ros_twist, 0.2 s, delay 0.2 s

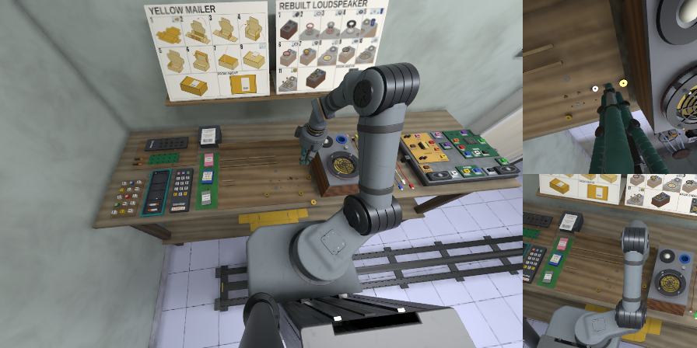R 476 -89 941, 1 0 -100, 45 -89 0, 16. Base. Camera 8 162 1616, 52 -5 -85, -10 -100 0

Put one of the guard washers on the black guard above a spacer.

twist: {linear: {x: -0.014, y: -0.170, z: 0.142}, angular: {x: 0.00, y: 0.00, z: 0.00}}
gripper: {position: 0.010}
cmd_vel: {linear: {x: 0.000, y: 0.000}, angular: {z: 0.00}}
